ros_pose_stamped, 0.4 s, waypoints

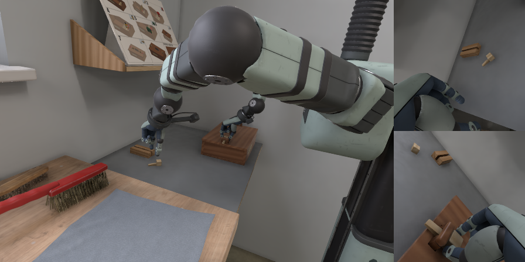R 407 -260 903, 5 2 -100, 100 0 5, 6, tips 12 27 104, 13 53 105, 6 38 52, -8 36 47. L 526 166 971, 1 0 -100, -82 58 -1, 20, tips 13 -17 104, 13 -62 105, 5 -36 62, -8 -34 56. Base. Camera 192 710 1259, 33 -89 -32, -92 -38 10
right_pose: {position: {x: 0.4066, y: -0.2599, z: 0.9029}, orientation: {x: 0.708, y: 0.705, z: 0.027, w: 0.010}}
right_gripper: {position: 0.0059}
right_thumb: {thumb_x: 0.0124, thumb_y: 0.0268, thumb_z: 0.1038}
right_index: {index_x: 0.0130, index_y: 0.0526, index_z: 0.1052}
right_middle: {middle_x: 0.0056, middle_y: 0.0378, middle_z: 0.0524}
right_ring: {ring_x: -0.0084, ring_y: 0.0364, ring_z: 0.0466}
left_pose: {position: {x: 0.5259, y: 0.1656, z: 0.9714}, orientation: {x: -0.459, y: 0.888, z: -0.004, w: 0.002}}
left_gripper: {position: 0.0199}
left_thumb: {thumb_x: 0.0127, thumb_y: -0.0168, thumb_z: 0.1045}
left_index: {index_x: 0.0126, index_y: -0.0623, index_z: 0.1053}
left_middle: {middle_x: 0.0054, middle_y: -0.0363, middle_z: 0.0623}
left_ring: {ring_x: -0.0083, ring_y: -0.0339, ring_z: 0.0557}
base: {forward: 0.0000, left: 0.0000, turn_left: 0.000}

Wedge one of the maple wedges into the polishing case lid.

right_pose: {position: {x: 0.4066, y: -0.2596, z: 0.9024}, orientation: {x: 0.708, y: 0.706, z: 0.027, w: 0.010}}
right_gripper: {position: 0.0069}
right_thumb: {thumb_x: 0.0124, thumb_y: 0.0257, thumb_z: 0.1038}
right_index: {index_x: 0.0129, index_y: 0.0538, index_z: 0.1052}
right_middle: {middle_x: 0.0055, middle_y: 0.0379, middle_z: 0.0524}
right_ring: {ring_x: -0.0084, ring_y: 0.0358, ring_z: 0.0470}
left_pose: {position: {x: 0.5260, y: 0.1659, z: 0.9713}, orientation: {x: -0.459, y: 0.888, z: -0.004, w: 0.001}}
left_gripper: {position: 0.0198}
left_thumb: {thumb_x: 0.0127, thumb_y: -0.0165, thumb_z: 0.1046}
left_index: {index_x: 0.0121, index_y: -0.0629, index_z: 0.1053}
left_middle: {middle_x: 0.0054, middle_y: -0.0366, middle_z: 0.0617}
left_ring: {ring_x: -0.0083, ring_y: -0.0339, ring_z: 0.0558}
base: {forward: -0.0002, left: 0.0001, turn_left: 0.000}
